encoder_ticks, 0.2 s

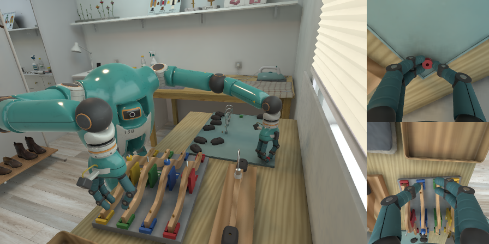R joints 105 75 -74 79 -80 93 0, 569 -345 174, 0 1 -100, -88 -47 0, 27, tips 0 -22 146, 12 21 147, -12 22 147. L joints 97 45 -73 41 -90 83 87, 668 289 25, 0 1 -100, 33 94 1, 13, tips 0 17 146, 12 -14 147, -12 -13 147. Torso joints 424. Base. Camera 1004 -512 563, -66 63 -40, 71 70 -7
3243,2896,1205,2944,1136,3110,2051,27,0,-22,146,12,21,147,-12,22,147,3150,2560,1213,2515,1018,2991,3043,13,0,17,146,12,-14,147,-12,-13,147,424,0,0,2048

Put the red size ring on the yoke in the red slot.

3243,2896,1205,2945,1136,3111,2051,27,0,-22,146,12,21,147,-12,22,147,3150,2560,1213,2513,1018,2991,3042,0,0,3,140,12,-4,143,-12,-4,143,424,0,0,2048
